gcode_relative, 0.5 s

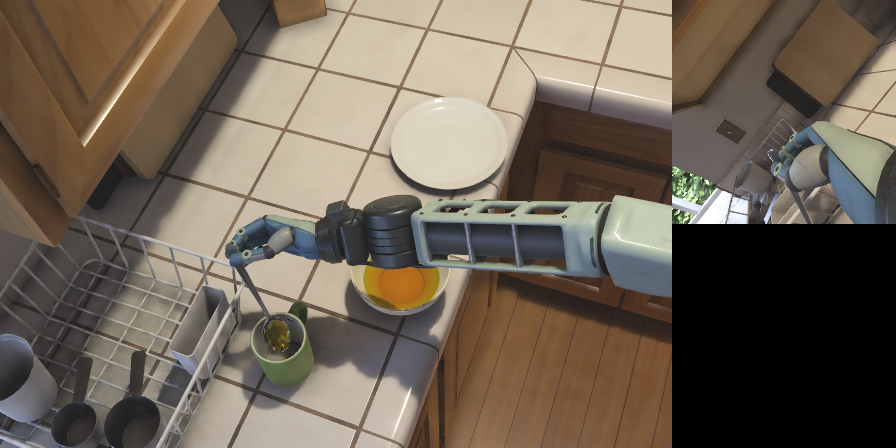R 728 492 202, -21 98 -4, 96 19 -22, 0, tips 17 40 101, 18 50 103, 7 48 99, -10 62 102, -23 63 92. Camera 135 479 1117, 54 -12 -84, -38 -92 -11

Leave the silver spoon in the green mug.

G91 G1 X-37.9 Y-8.6 Z-15.0 A3.6 B-16.5 C-2.5 S0.0
